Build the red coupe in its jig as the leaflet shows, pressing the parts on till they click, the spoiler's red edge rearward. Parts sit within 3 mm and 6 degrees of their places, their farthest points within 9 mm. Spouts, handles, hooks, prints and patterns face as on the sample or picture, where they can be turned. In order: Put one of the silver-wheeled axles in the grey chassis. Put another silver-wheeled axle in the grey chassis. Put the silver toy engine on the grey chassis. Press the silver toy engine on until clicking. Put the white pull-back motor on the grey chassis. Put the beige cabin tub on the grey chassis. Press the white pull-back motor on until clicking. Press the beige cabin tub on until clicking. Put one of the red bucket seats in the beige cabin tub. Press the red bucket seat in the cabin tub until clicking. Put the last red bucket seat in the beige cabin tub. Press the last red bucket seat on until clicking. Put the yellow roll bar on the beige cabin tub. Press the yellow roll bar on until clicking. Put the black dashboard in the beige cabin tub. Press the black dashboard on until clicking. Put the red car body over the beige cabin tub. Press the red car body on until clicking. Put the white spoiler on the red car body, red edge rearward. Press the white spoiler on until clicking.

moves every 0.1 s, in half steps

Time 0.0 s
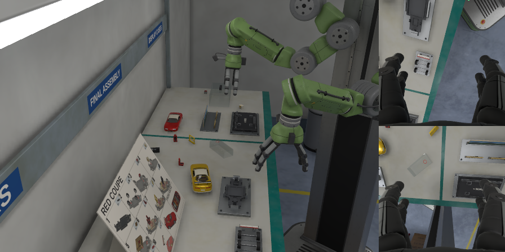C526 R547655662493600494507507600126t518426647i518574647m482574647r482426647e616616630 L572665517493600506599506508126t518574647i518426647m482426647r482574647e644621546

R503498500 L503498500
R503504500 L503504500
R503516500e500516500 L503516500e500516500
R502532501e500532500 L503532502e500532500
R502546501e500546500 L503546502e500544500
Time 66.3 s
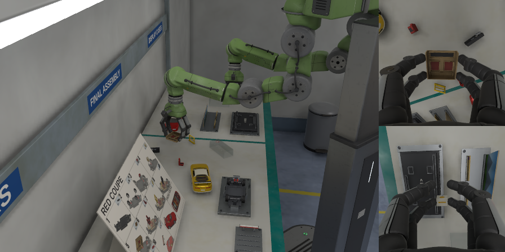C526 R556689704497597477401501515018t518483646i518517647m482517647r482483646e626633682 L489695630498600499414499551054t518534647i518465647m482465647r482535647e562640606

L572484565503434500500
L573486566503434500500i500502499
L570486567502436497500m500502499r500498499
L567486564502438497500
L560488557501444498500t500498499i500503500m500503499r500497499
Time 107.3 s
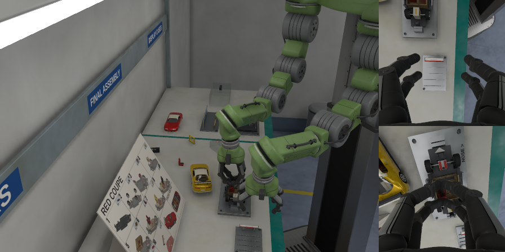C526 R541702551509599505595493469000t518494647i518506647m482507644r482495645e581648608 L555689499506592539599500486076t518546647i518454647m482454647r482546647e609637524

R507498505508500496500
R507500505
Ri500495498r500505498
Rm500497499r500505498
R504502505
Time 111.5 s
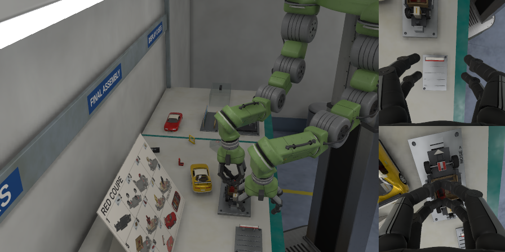C526 R541702551512599508595492469000t518492646i518506646m482507646r482493646e580646608 L554689498506592539599500486076t518546647i518454647m482454647r482546647e609637524

R503488502t500489500i500513500m500509500r500491500
R502476501m500509501r500490501
R502478501
R500490503i500503500
hold
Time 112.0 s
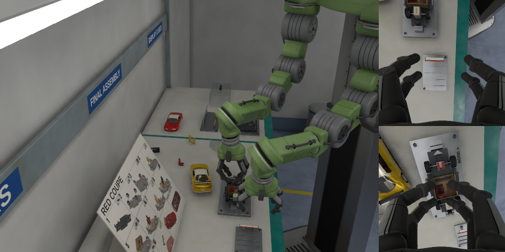C526 R541699551512599508595491469020t518482646i518518647m482516647r482483647e580645607 L554689498506592539599500486076t518546647i518454647m482454647r482546647e609637524

R500498503t500501500
R502496504t500497500i500503500m500504500r500496500
R497480508500508500500m500505500
R491462513499518502500m500504500
R481458523498534503500
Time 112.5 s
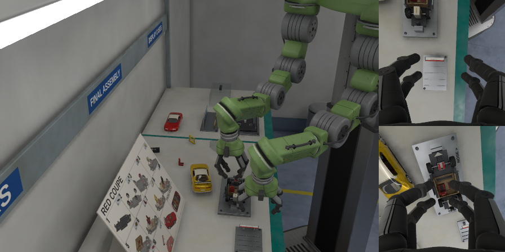C526 R540694552512599507592492461026t518479646i518521647m482521647r482480647e580643608 L554689498506592539599500486076t518546647i518454647m482454647r482546647e609637524

R473470535498550506500
R467484540498560506500e496506529
R466494542497562505500e495510531
R464498541495562504500e494512530
R464500541496562502500
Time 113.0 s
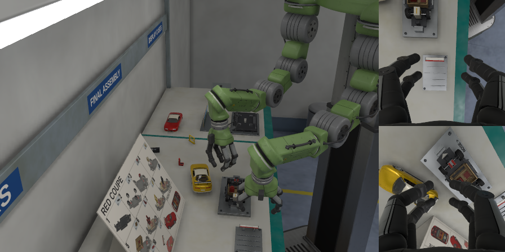C526 R531691561509600498560493420026t518479646i518521647m482521647r482479647e579644616 L554689498506592539599500486076t518546647i518454647m482454647r482546647e609637524

R466500542496562502500
R466498542496562502500
R466500542494562501500
R466500542494562498500
R466500542494562498500
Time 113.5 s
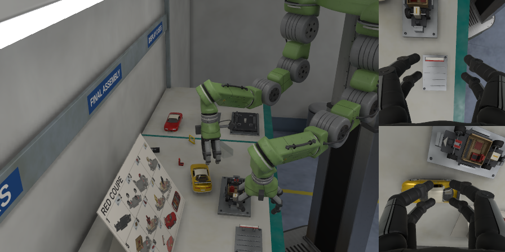C526 R521691571506599490508489401026t518479646i518521647m482521647r482479647e578645623 L554689498506592539599500486076t518546647i518454647m482454647r482546647e609637524

R466498542494562498500
R467498540493560495500
R467498540493560495500
R464500541492562494500
R464500541492562494500
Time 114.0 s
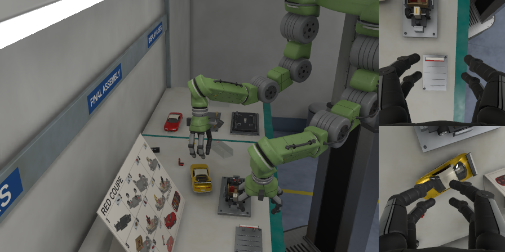C526 R512691581502598481455484412026t518479646i518521647m482521647r482479647e577645629 L554689498506592539599500486076t518546647i518454647m482454647r482546647e609637524

R467500540491560491500e489502519
R467498540491560491500e487502518
R466498542491560489500e487498518
R466498542491560489500e487496518
R465500539489560488500
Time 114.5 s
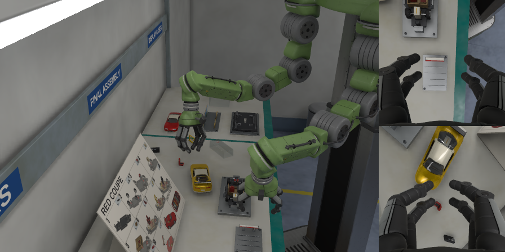C526 R503691591499596473415485449026t518479646i518521647m482521647r482479647e575645634 L554689498506592539599500486076t518546647i518454647m482454647r482546647e609637524

R465500539489560488500
R466504542490560486500
R466510542489560485500
R468528539489558485500
R470544535489554485500
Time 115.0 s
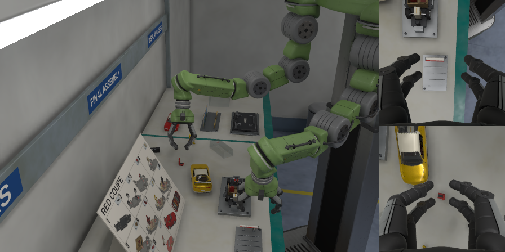C526 R493695600496594465400496500026t518479646i518521647m482521647r482479647e571643639 L554689498506592539599500486076t518546647i518454647m482454647r482546647e609637524

R479554527492538490500
R488552516496520495500
R498534506498508499500
hold
hold
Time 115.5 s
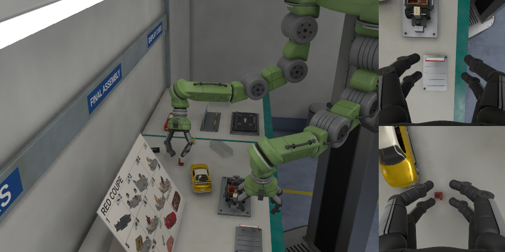C526 R491704603495593463401501515026t518479646i518521647m482521647r482479647e570646641 L554689498506592539599500486076t518546647i518454647m482454647r482546647e609637524

hold
R502500501
R502500501
hold
R503500500
hold
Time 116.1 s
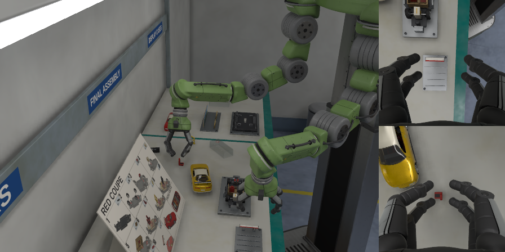C526 R491704603495593463401501515026t518479646i518521647m482521647r482479647e570646641 L554689498506592539599500486076t518546647i518454647m482454647r482546647e609637524

hold
hold
R504512498
R505528493499500502500
R505536493
R502530497
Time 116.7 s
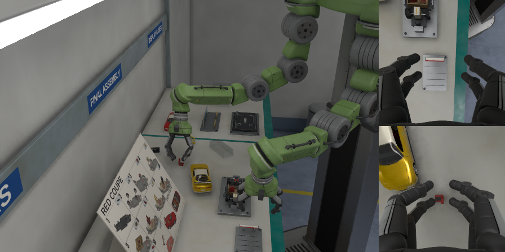C526 R492709602495593463401500514026t518479646i518521647m482521647r482479647e571648641 L554689498506592539599500486076t518546647i518454647m482454647r482546647e609637524

R502518501
hold
hold
hold
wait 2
R502496501
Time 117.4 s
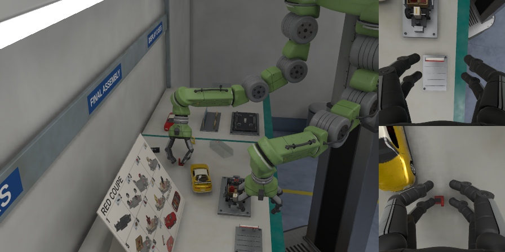C526 R492712602495593463401500515026t518479646i518521647m482521647r482479647e571648641 L554689498506592539599500486076t518546647i518454647m482454647r482546647e609637524

hold
hold
hold
Rt500504501i500495500m500495500r500505500
hold
Rt500504500i500495500m500495500r500505500
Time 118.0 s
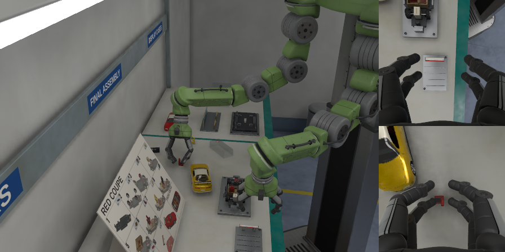C526 R492711602495593463401500515021t518481647i518518647m482518647r482482647e571648641 L554689498506592539599500486076t518546647i518454647m482454647r482546647e609637524

Rt500506500i500495500m500495500r500506500
Rt500506500i500495500m500495500r500505500
Rt500505500i500495500m500495500r500505500
Rt500505500i500495500m500494500r500506500
Rt500505500i500495500m500494500r500506500
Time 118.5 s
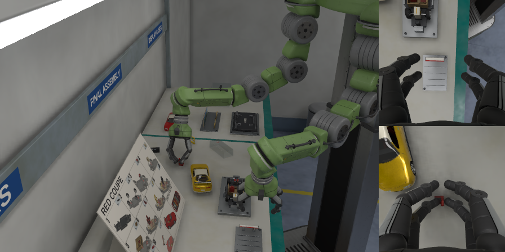C526 R492711602495593463401500515007t518489647i518511647m482511647r482489647e571648641 L554689498506592539599500486076t518546647i518454647m482454647r482546647e609637524

Rt500505500i500495500m500494500r500506500
Rt500505500i500495500m500499500r500501500
Rt500505498i500493497m500491496r500509496
Rt500517490i500475485m500472483r500528483
R503486500t500522485i500467477m500464476r500536476
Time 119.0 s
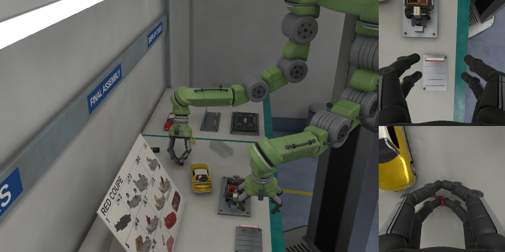C526 R492711602495593463401500515000t518495646i518506646m482508647r482492647e571648641 L554689498506592539599500486076t518546647i518454647m482454647r482546647e609637524

R503462500t500515491i500477486m500473485r500527485
R506432495502496501500t500507496i500487493m500483492r500517492
R516408487502490501500t500500499i500498498m500493497r500507497
R534402470506476502500t500499499i500500499m500495498r500506498
R556418449509460501500m500494498e506474475
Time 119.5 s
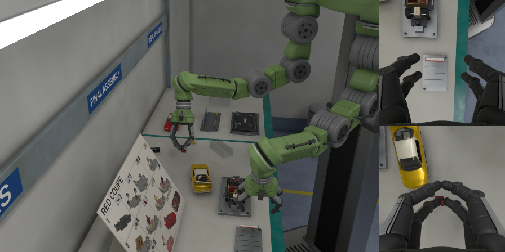C526 R496692598497594465400498504000t518493645i518507645m482509647r482492647e572643640 L554689499506592539599500486076t518546647i518454647m482454647r482546647e609637524

R570444432512448501500e509484467
R580472422512440501500
R584490419510436500500t500516492i500478487m500472484r500528484
R586498419508434499500t500530479i500460467m500454463r500545463
R585498418504434498500t500533474i500456459m500450454r500550453
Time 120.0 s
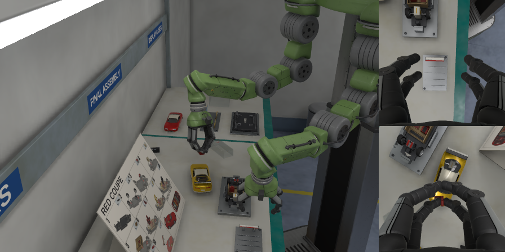C526 R517687578512596476412499452000t518496644i518505644m482508646r482493646e576640631 L554689498506592539599500486076t518546647i518454647m482454647r482546647e609637524

R586498416502434497500t500527480i500463469m500455464r500545463
R586498419502436494500t500520486i500470478m500462473r500538473
R585498421500436493500t500513491i500477485m500469481r500531481
R585500421497436490500t500507495i500486492m500477488r500523488
R584502419494436491500t500501499i500496498m500486494r500514494e498490444
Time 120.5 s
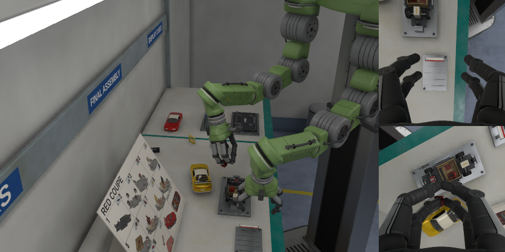C526 R539687557528595488453502412000t518494643i518504643m482508647r482493647e578637619 L554689498506592539599500486076t518546647i518454647m482454647r482546647e609637524

R580516424492440490500t500495501i500505502m500495498r500505498
R570542435492448490500i500505502
R553558452494462491500
R529564476496480495500t500515492i500480488m500472484r500528484
R510548492497492498500t500530480i500460468m500454463r500546463
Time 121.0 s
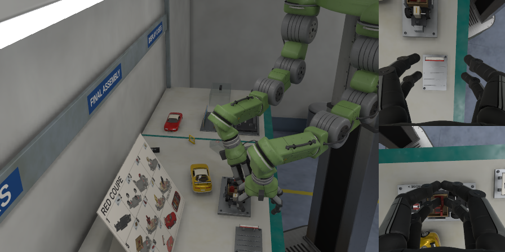C526 R552699544537593496486501401000t518494642i518505643m482508647r482492647e578639608 L554689498506592539599500486076t518546647i518454647m482454647r482546647e609637524

R502524501t500535471i500455454m500448447r500552446
Rt500528478i500462465m500452456r500548456
Rt500522484i500468474m500457466r500543465
Rt500515490i500475482m500464475r500536475
Rt500509494i500483489m500471482r500529482
Rt500503498i500492496m500480490r500521490
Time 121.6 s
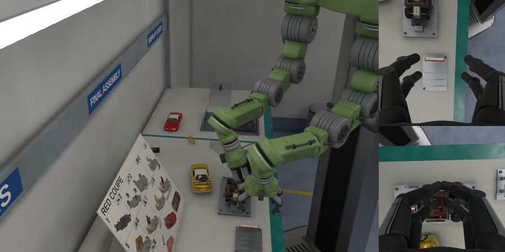C526 R552701544537593495486500401000t518494641i518504642m482508646r482493646e578640607 L554689498506592539599500486076t518546647i518454647m482454647r482546647e609637524

Rt500497501i500501501m500489495r500511495
R501498506t500494503i500507504m500495498r500505498
hold
Rt500505498i500494497m500484492r500516492
Rt500523486i500469478m500462474r500538473
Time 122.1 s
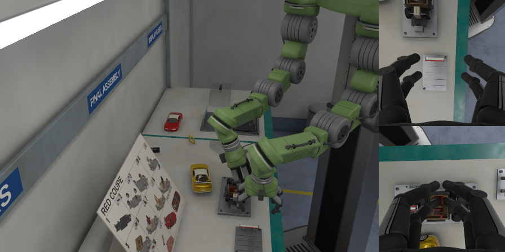C526 R552701544537593495486500401000t518492643i518506643m482508646r482492647e578640608 L554689498506592539599500486076t518546647i518454647m482454647r482546647e609637524

Rt500536473i500454456m500449452r500551451
R498502503i500459460m500449451r500551450
R491506509500498500500t500525482i500465470m500454461r500546460
R489510512t500519488i500471479m500460471r500540470
R494512508t500513492i500478486m500467479r500534478
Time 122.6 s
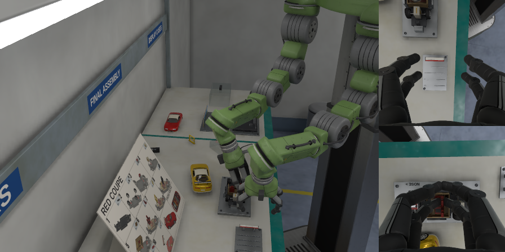C526 R551702545538593495487500401000t518495641i518505642m482507646r482493646e577641608 L554689498506592539599500486076t518546647i518454647m482454647r482546647e609637524

R499514504t500506496i500487493m500475486r500526486
R502512501t500500499i500496498m500483492r500517492
R502508501t500494502i500505503m500493497r500508497
Rt500494503i500507504m500495498r500506498
hold
